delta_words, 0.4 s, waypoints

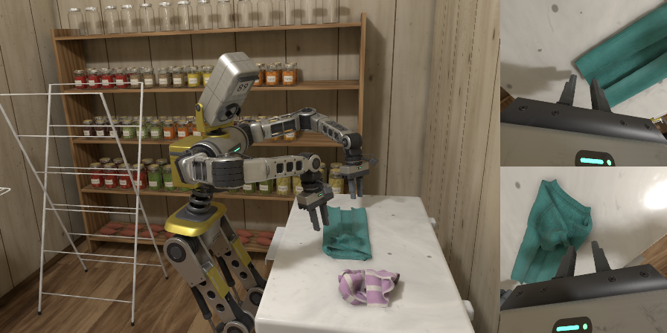R 199 592 1247, 19 98 -2, -80 14 -59, 30. L 383 616 1549, 7 98 -16, -83 -3 -56, 27. Base. Camera 1535, -1 30 95, 100 4 0

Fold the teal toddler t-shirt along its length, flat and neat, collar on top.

R right 11 down 3 away 9 tipaway 1 cw 9 L right 9 up 5 away 6 tipnear 4 ccw 18 tipleft 2 B500500500
